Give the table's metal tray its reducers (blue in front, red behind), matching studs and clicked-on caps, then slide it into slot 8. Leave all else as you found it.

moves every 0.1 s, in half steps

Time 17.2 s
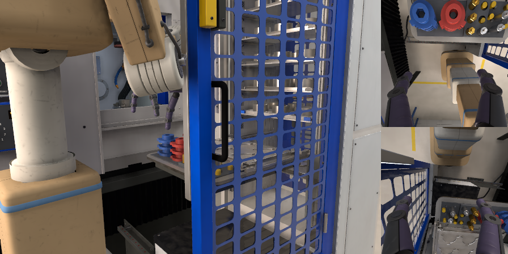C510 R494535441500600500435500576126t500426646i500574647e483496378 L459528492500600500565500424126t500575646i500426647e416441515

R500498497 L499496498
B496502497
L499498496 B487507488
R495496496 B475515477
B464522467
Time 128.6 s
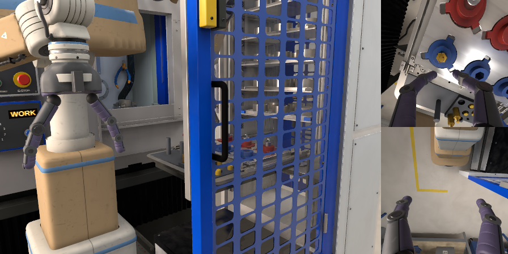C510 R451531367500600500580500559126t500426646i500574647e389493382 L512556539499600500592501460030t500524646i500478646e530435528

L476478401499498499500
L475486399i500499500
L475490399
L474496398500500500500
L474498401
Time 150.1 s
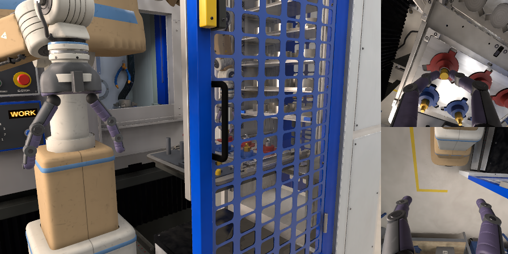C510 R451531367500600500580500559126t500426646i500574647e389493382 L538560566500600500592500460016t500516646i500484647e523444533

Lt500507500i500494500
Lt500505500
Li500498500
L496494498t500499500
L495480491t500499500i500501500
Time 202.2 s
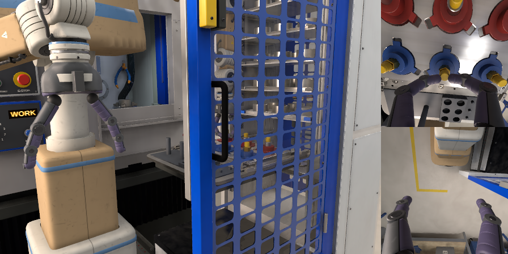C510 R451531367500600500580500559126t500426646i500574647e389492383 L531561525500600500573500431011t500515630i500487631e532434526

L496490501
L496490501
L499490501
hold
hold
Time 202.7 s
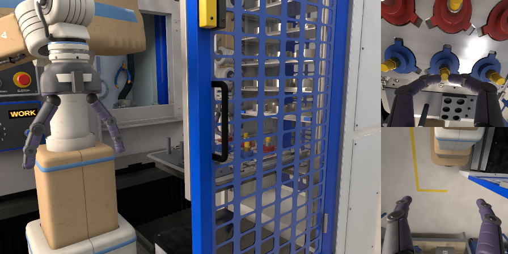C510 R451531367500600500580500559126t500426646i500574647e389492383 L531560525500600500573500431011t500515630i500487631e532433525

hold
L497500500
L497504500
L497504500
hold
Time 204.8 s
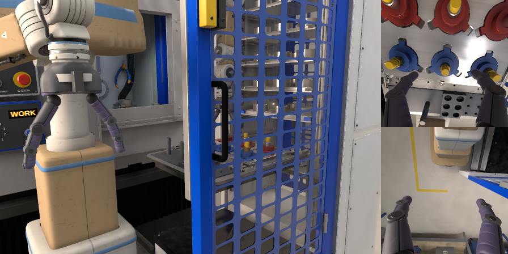C510 R451531367500600500580500559126t500426646i500574647e389492383 L530556524502600502572500431105t500561646i500440647e534429523

L439474455529518466500t500495500i500511500
L427494447535520461500t500495500i500512500
L434514449532520464500t500494500i500511500
L451532460524514473500t500492500i500512500
L469532480514508485500t500492500i500512500
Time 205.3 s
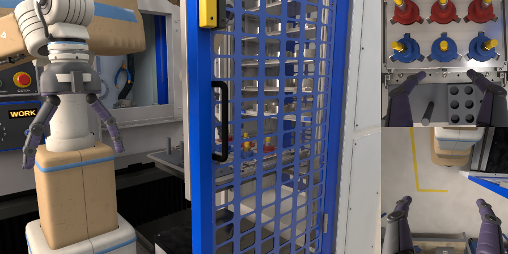C510 R451531367500600500580500559126t500426646i500574647e389492383 L516556514531592523561500420078t500551646i500456647e525447530

L485516492t500492500i500512500
Lt500492500i500512500
Lt500492500i500512500
L497498500t500490500i500511500
Lt500488500i500506500
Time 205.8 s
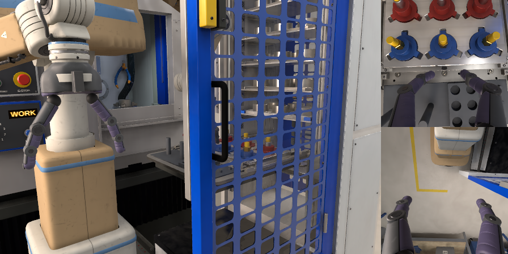C510 R451531367500600500580500559126t500426646i500574647e389492383 L515558513534591525559500420047t500538646i500474647e523452530

R496504501e503506500 L496504501t500488500i500504500e500508500
R497518500e503520500 L496518501i500501500e506522495
R497534500e503536500 L496534501t500492497i500515495e509538489
R499544501e501544501 L497544500t500495500i500501500e511546488
R497548500e501546501 L497548500t500490498i500513496e508550491
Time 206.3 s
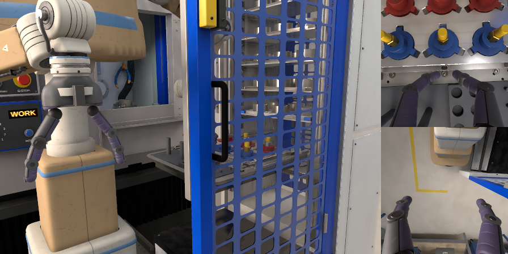C510 R451538367500600500580500559126t500426646i500574647e389498383 L515565513534591525559500420022t500523645i500485645e524459529

R497540500e501544499 L496540501t500500501i500493502e509542492
R496526501e503534497 L496526501t500502501e509530492
Le507512493
R497500500
hold
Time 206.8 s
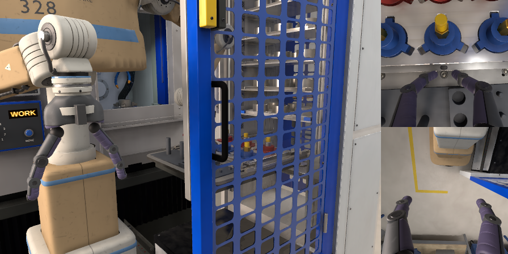C510 R451544367500600500580500559126t500426646i500574647e389505383 L515571512534591525559500420027t500522646i500479647e526465527

hold
hold
L505502509
L516504515501500499500
L524502521503500497500
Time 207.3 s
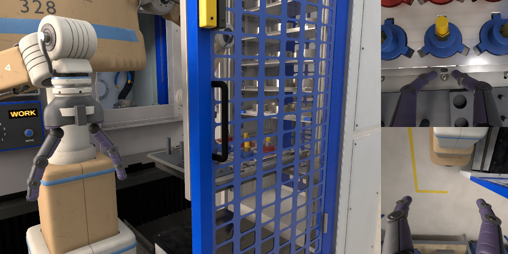C510 R451544367500600500580500559126t500426646i500574647e389505383 L517572514534591525559500420028t500522646i500478646e526464527

L527500524502500496500
L542500535506500492500
L559500549509500489500
L573500558509500486500
L577500560509500486500
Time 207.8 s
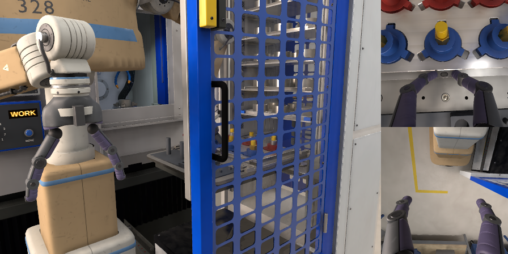C510 R451544367500600500580500559126t500426646i500574647e389505383 L526572521538588528559500419027t500522646i500478646e527461527

L577500560511500485500
L576500558511500485500
L577500560511500485500t500501501
L577500560511500485500i500499501
L577500560511500485500
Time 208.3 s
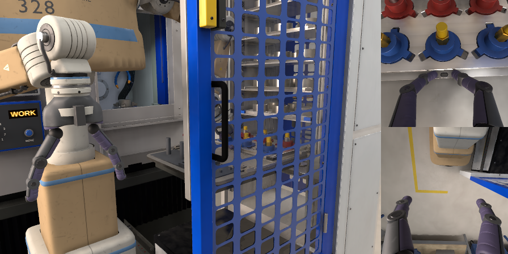C510 R451544367500600500580500559126t500426646i500574647e389505383 L543572534547581534559500419027t500522646i500478646e528459527

L577500560512500487500
L576500558512500487500
L576500558511500485500
L577500560511500485500i500499501
L576498558511500488500t500502502
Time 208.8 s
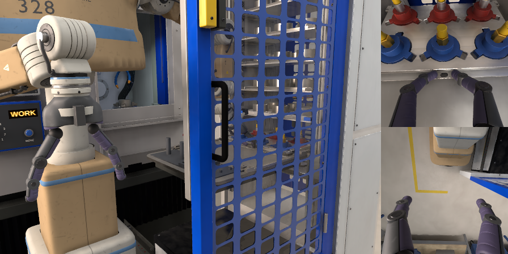C510 R451544367500600500580500559126t500426646i500574647e389505383 L561572547555573541559500420027t500522646i500478646e527462527

L576498558511500488500i500498502
L576500558509500486500t500503502
L574500557509500486500
L568500552511500488500t500504501
L558498545i500498501
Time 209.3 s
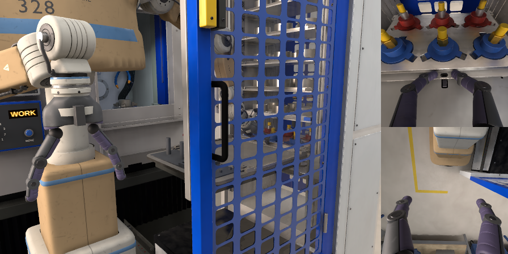C510 R451544367500600500580500559126t500426646i500574647e389505383 L578572560562564546560500420026t500522646i500479647e524470526

L546498537504500496500
L536498529i500497501
L530498524
L527498521
L524498521t500504501i500496501
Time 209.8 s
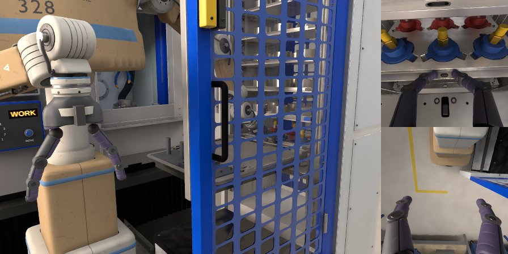C510 R451544367500600500580500559126t500426646i500574647e389505383 L586572565563562547560500420026t500522646i500479647e522476523

L516498515
hold
Li500496501
hold
L509496508t500511501i500489501
L496494498501500499500t500524500i500477500
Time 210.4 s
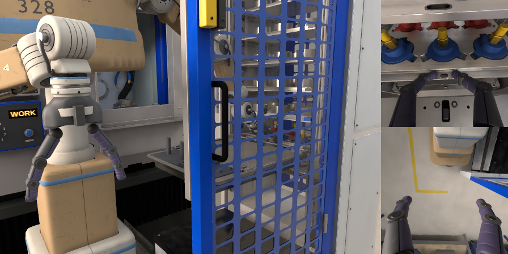C510 R451544367500600500580500559126t500426646i500574647e389505383 L587573566563563546559500420027t500522645i500478646e522477523

L477492483500500500500t500527500i500474500
L452488467497500503500t500519499i500478499
L437482456496500504500t500499500i500497500
L434472452497500505500t500492500i500506500
L434464452497500505500t500492501i500508501
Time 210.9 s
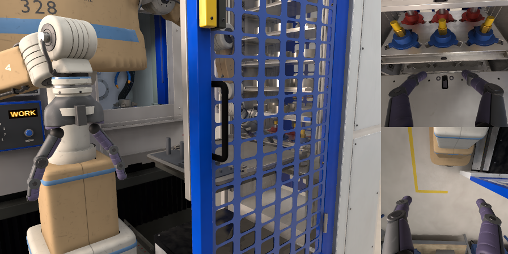C510 R451544367500600500580500559126t500426646i500574647e389505383 L575569557561565545559500419067t500541646i500458646e526465526

L438456454497500505500
L437450456497500505500t500498500
L437446456495500507500
L440446459495500507500i500501500
L450452464
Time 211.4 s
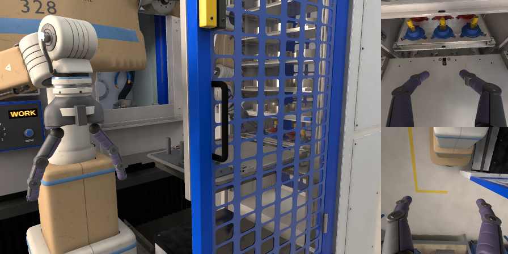C510 R451544367500600500580500559126t500426646i500574647e389505383 L560557546558570542559500419060t500538646i500462647e531449526

L465464475497500503500
L478480487
hold
hold
hold
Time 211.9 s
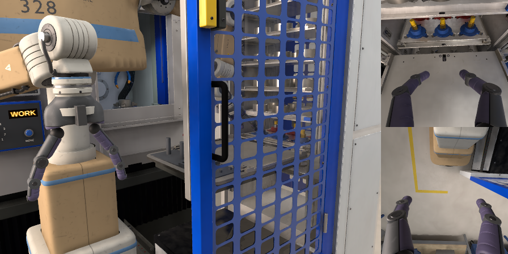C510 R451544367500600500580500559126t500426646i500574647e389505383 L557554544557571542559500419060t500538646i500462647e532445525

L497496500
hold
hold
hold
hold
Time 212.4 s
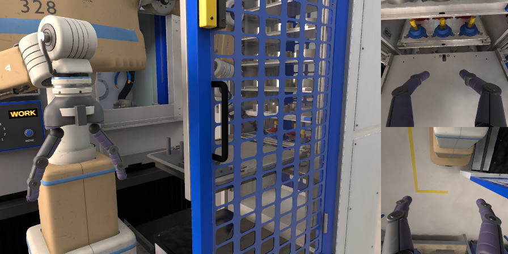C510 R451544367500600500580500559126t500426646i500574647e389505383 L557553544557571542559500419060t500538646i500462647e533445525

done
